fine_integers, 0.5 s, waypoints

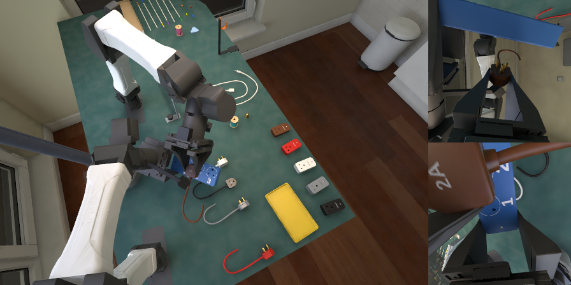R 201 -55 131, 41 23 -88, -51 -74 -44, 54. L 237 -112 207, -43 -74 -51, 78 -59 19, 31. Camera 251 -291 754, 10 40 -91, 96 -27 -1
20143,-5504,13147,-25942,8729,-4595,5358,23662,-11165,20694,21270,9181,-10592,3096

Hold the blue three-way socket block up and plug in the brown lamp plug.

20147,-5935,13298,-26123,8035,-4740,4358,23356,-10907,20414,21355,9249,-10566,2629
